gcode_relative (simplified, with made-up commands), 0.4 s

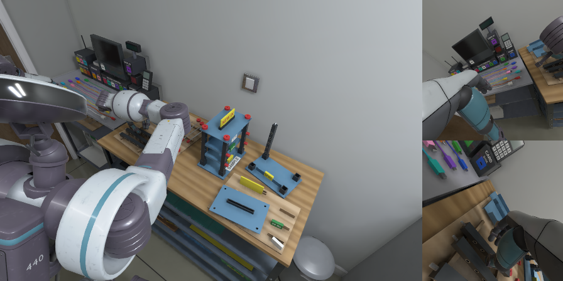R 747 156 51, -16 -44 -88, 95 -30 -3, 32, tips 21 32 153, 34 84 154, 9 84 154. L 600 550 242, -1 0 -100, -100 0 1, 119, tips 21 14 152, 30 -130 154, 6 -130 154. Base. Camera -126 -452 890, 72 16 -67, 26 -96 5

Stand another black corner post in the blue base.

T1 G91 G1 X0.1 Y-0.2 Z-13.2 A0.0 B0.0 C0.0 S32.0
